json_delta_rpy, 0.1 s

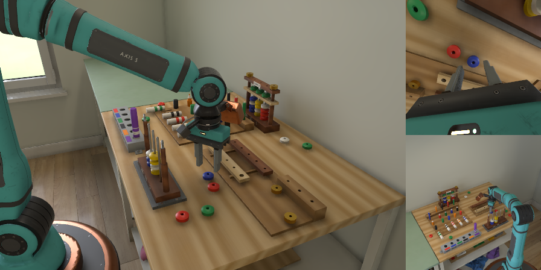R 538 -253 808, 0 0 -100, -40 92 0, 46. Base. Camera 135 -838 1258, 49 74 -45, 83 -56 -1

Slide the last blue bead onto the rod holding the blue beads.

{"arm": {"position": {"x": 0.5, "y": 0.4, "z": -2.2}, "rotation": {"roll": 0.0, "pitch": 0.0, "yaw": -1.0}}}
